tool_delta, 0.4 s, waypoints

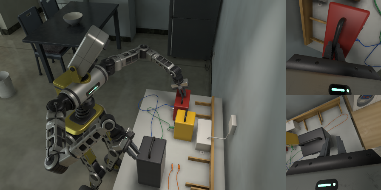R -59 911 622, 53 82 -21, -37 0 -93, 21. L 252 1093 1235, 33 94 -3, -92 32 21, 12. Base. Camera 1274, -2 66 75, 100 3 0

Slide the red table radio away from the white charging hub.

R500500499500500500500 L461468504501499500488 B500500500
